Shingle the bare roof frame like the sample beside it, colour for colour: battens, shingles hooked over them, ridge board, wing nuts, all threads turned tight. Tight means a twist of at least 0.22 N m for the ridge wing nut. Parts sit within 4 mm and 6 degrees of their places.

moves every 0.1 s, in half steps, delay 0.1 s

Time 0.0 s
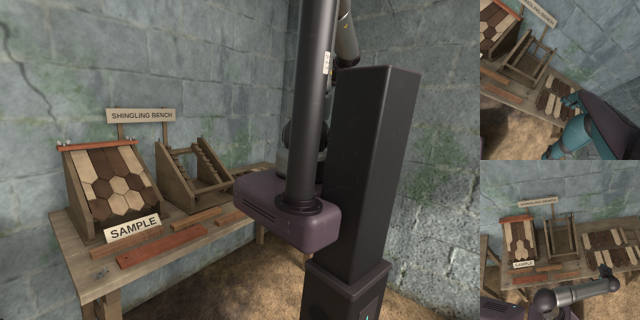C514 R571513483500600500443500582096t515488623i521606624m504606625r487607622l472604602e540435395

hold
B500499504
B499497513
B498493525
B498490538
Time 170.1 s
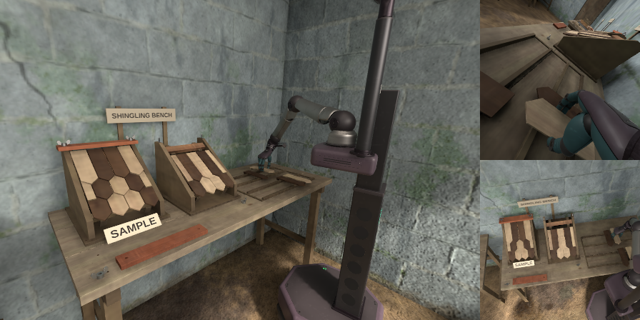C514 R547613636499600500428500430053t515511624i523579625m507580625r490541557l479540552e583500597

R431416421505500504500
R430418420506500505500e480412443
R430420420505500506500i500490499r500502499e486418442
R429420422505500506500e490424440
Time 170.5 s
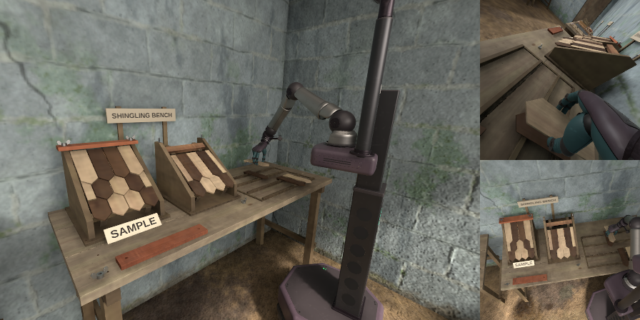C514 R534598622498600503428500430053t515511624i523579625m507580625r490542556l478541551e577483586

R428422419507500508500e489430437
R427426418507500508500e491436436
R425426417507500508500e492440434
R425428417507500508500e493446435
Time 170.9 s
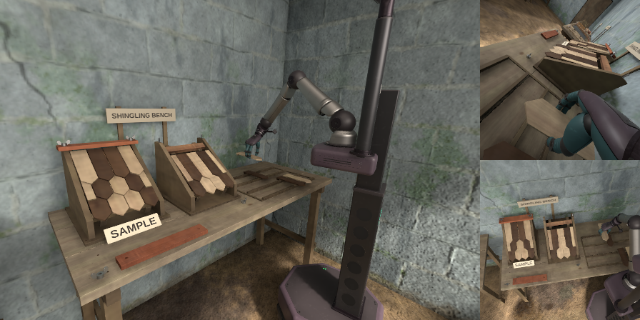C514 R521584608493600507428500430053t515511624i524579625m507580625r490543556l478541551e576470575

R424430418507500508500e495452436
R425432417507500508500
R422432417507500508500
R422434417508500509500
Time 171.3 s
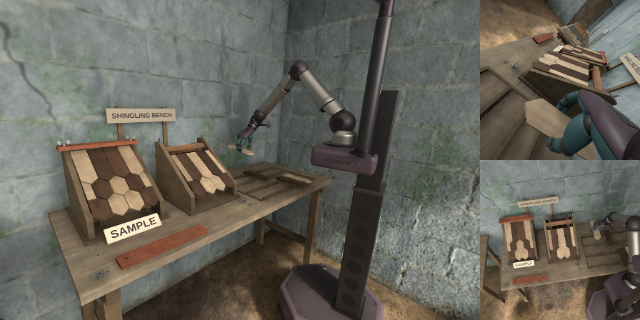C514 R506571594489599511428500430053t515511624i524579625m507580625r490543556l478541551e575460563

R422436417508500509500
R422438417507500508500
R420438416507500508500
R418442416507500508500e490488450
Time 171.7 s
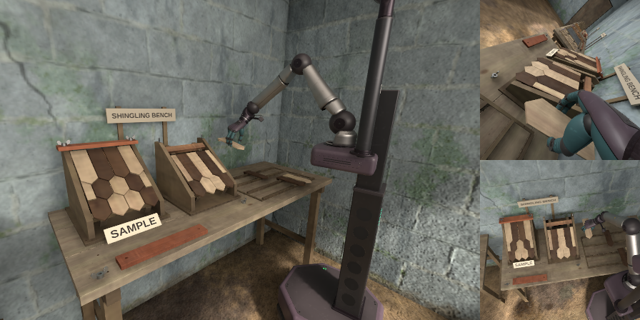C514 R490558577484597517428500430053t515511624i524579625m507580625r490543556l478541551e573454549

R416444415508500509500e487492453
R415448417508500509500
R413450416508500509500
R412456414508500509500
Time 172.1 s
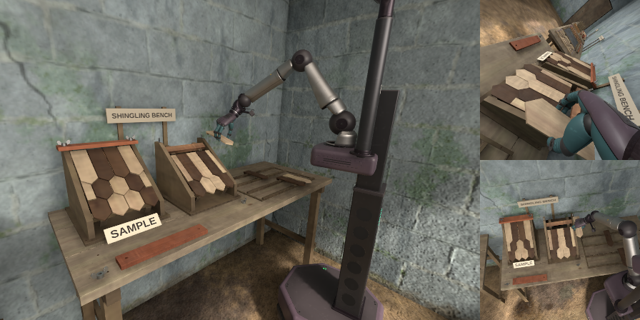C514 R476550564480596521428500430053t515511624i524579625m507580625r490543556l478541551e571453542

R412460414508500509500
R409468415506500509500
R406476415507500508500e452532454
R404490418507500508500
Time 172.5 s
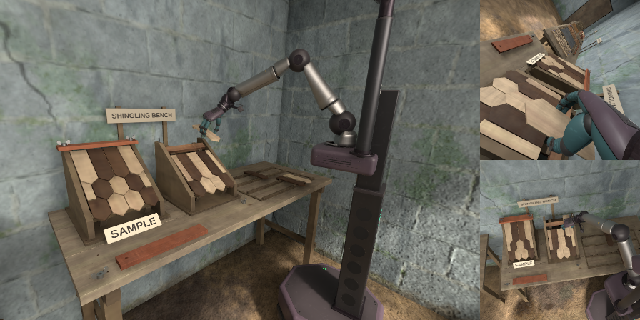C514 R456542546475593526428500431053t515511624i524579625m507580625r490543556l478541551e562457530

R401504422507498508500
R404528431507500508500
R410552443505500506500
R427576461504500505500
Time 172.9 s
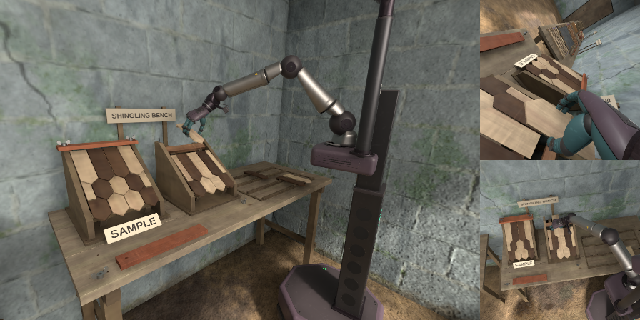C514 R440543534472591529428500430053t515511624i524579625m507580625r490543556l478541551e554464524

R444592481
R464588498502500504500e456572512
R481568506
R492540507
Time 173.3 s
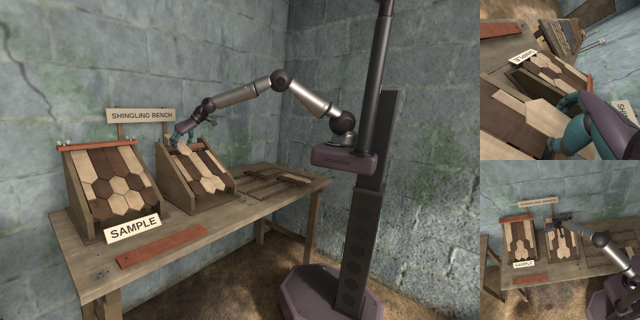C514 R428559529471590531428501430053t515511624i524579625m507580625r490543556l478541551e543479522

R499518502
Rt502519498m499492499
hold
hold
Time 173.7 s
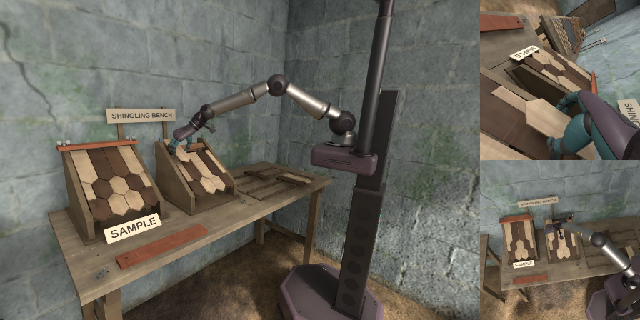C514 R427564530470590531428500430053t515511624i524579625m507580625r490543556l478541551e541483523

hold
hold
R506498502
R508496503
hold
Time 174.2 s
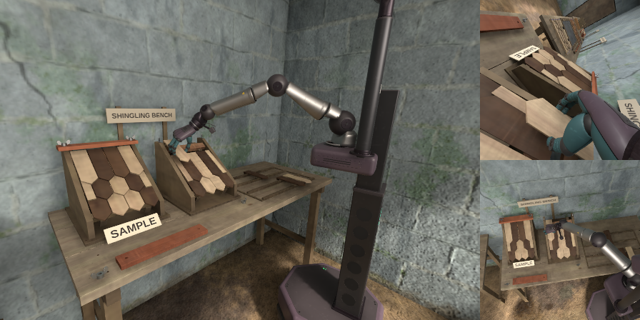C514 R427564530470590531428500430053t516512624i524579625m506580626r490543556l478541551e541483523

hold
hold
R500502503
R498506503
R494514505
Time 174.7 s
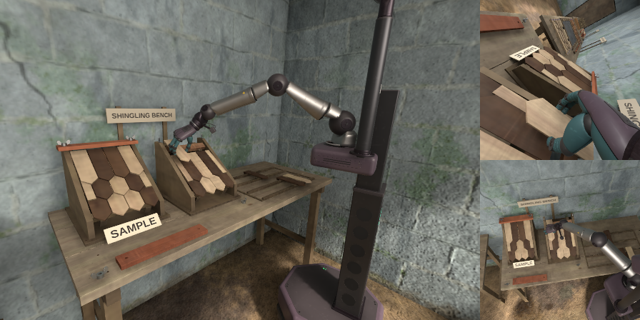C514 R427564530470590531428500430053t516512624i524579625m506580626r490543556l478541551e541483523

R491518508
R493520510
R496518509
R500514503498500499500
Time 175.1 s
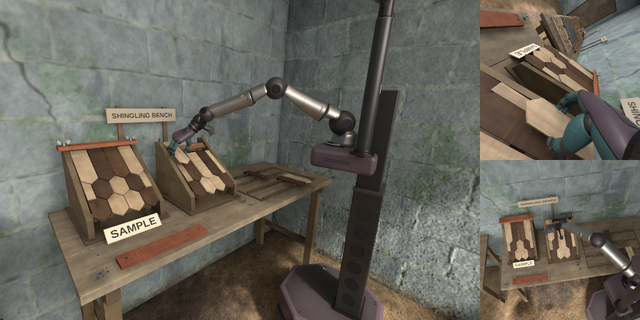C514 R425568531470590531428500430053t516512624i524579625m506580626r490543556l478541551e539487524

R504508498t501514499i499492500m500493499
R506502495t500505500i500497500m500498500
Rt500499500i500501500m500501500
R506498499t500497500i500503500m500503500
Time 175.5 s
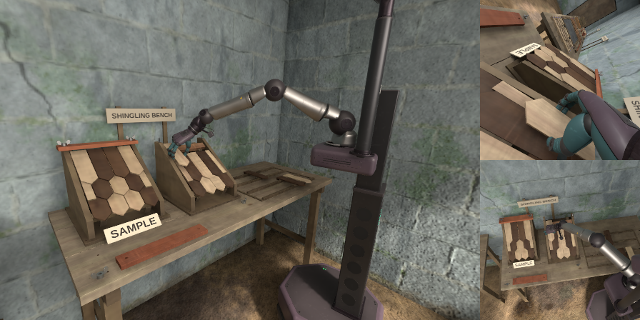C514 R425570531470590531428500430054t516511624i524579626m506580626r490543556l478541551e539488524

Rt500495500i500505500m500505500
Rt500496500
Rt500499500i500504500m500504500r500499502l500499502
R503498500r500498506l500498505
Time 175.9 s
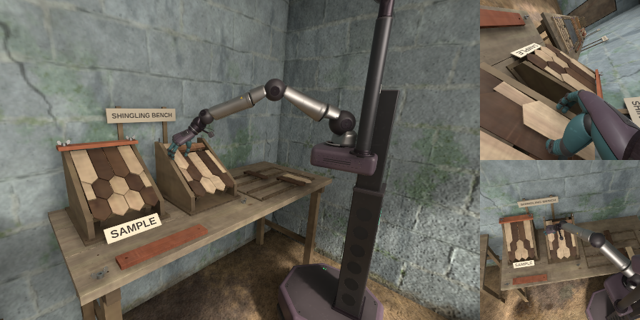C514 R425570531470590531428500430063t515506625i524584626m506584626r490543556l478541551e539488524

Rr500499504
Rr500497504
R507492498i499500500r500498504l501499503
R510482493
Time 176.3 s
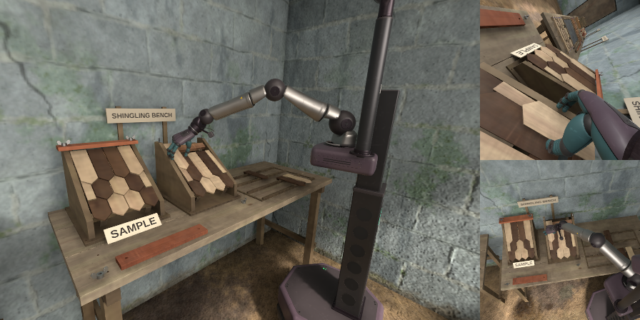C514 R425570531470590531428500430064t515507625i524586626m506586626r490541561l478539555e539488524

R524468491l501499502
R540454493r500500502l500500502
R564452508498500499500m500499500
R584456528497500498500r500501501
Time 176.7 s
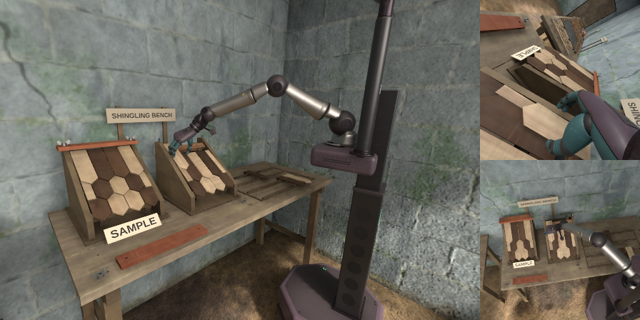C514 R430564530470590531428500430064t515507625i523586626m506586626r490539565l479538559e544478524

R599470551495500496500r500501501e559420551
R605482566494500495500e559432564
R604494575495500494500e557446567
R600502580493500492500
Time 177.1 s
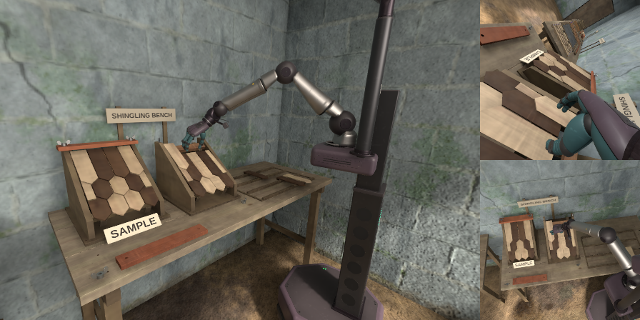C514 R444560537471591529428499430064t515507625i523586626m506586626r490540566l478539559e552467531

R599508581492498491500
R597514584492500491500
R596518586492500491500
R594520585492500491500
